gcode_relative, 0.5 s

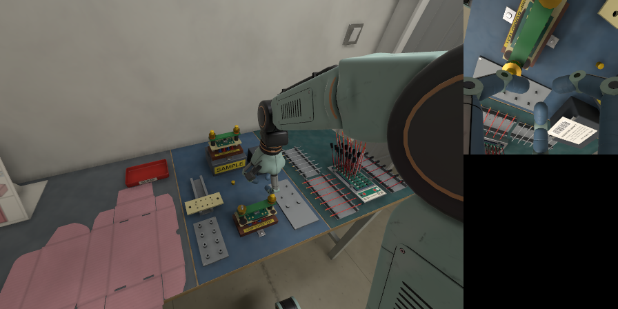R 390 -47 140, 2 0 -100, 100 1 2, 31, tips 0 -23 133, 20 12 133, -20 12 133. Base. Camera 61 181 611, 70 -26 -66, -34 -94 0

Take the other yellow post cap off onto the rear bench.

G91 G1 X-33.5 Y-11.9 Z-5.8 A0.0 B0.0 C0.0 S31.6
